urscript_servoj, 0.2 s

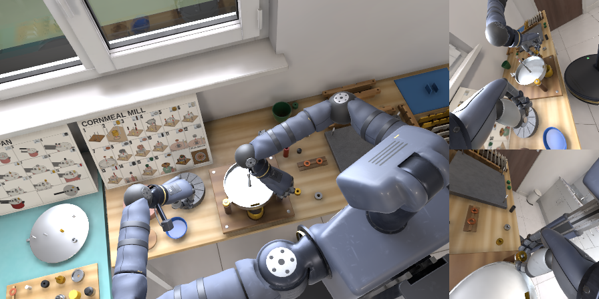R joints 74 -4 -100 81 103 -105 -133, 348 44 122, 0 1 -100, -75 -66 0, 20, tips 15 30 125, 24 65 126, 7 64 126, -10 40 66, -22 39 59. L joints 82 84 -92 107 120 -62 -68, 417 341 212, 0 0 -100, -18 98 0, 0, tips 15 -43 119, 25 -50 126, 4 -48 124, -10 -44 55, -22 -43 50. Torso joints 750. Base. Camera -47 341 1307, 46 -15 -88, -46 -88 -9
servoj([1.2982, -0.0741, -1.7379, 1.4062, 1.7909, -1.8328, -2.3223]) # right
rq_move(202) # right
set_thumb([0.015, 0.030, 0.125]) # right
set_index([0.024, 0.065, 0.126]) # right
set_middle([0.007, 0.064, 0.126]) # right
set_ring([-0.010, 0.040, 0.066]) # right
set_little([-0.022, 0.039, 0.059]) # right
servoj([1.4292, 1.4591, -1.6137, 1.8694, 2.0999, -1.0851, -1.1782]) # left
rq_move(255) # left
set_thumb([0.015, -0.043, 0.119]) # left
set_index([0.025, -0.050, 0.126]) # left
set_middle([0.004, -0.048, 0.124]) # left
set_ring([-0.010, -0.044, 0.055]) # left
set_little([-0.022, -0.043, 0.050]) # left
set_torso([0.750])
set_base([0.000, 0.000, 0.0000])

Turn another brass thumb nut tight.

servoj([1.3007, -0.0862, -1.7464, 1.4024, 1.7795, -1.8506, -2.3517]) # right
rq_move(244) # right
set_thumb([0.015, 0.036, 0.123]) # right
set_index([0.024, 0.062, 0.125]) # right
set_middle([0.007, 0.061, 0.125]) # right
set_little([-0.021, 0.039, 0.059]) # right
servoj([1.4292, 1.4577, -1.6135, 1.8686, 2.1000, -1.0851, -1.1774]) # left
set_thumb([0.014, -0.035, 0.122]) # left
set_index([0.025, -0.051, 0.126]) # left
set_middle([0.005, -0.051, 0.126]) # left
set_ring([-0.010, -0.043, 0.058]) # left
set_little([-0.021, -0.041, 0.053]) # left
set_base([0.000, 0.000, 0.0002])
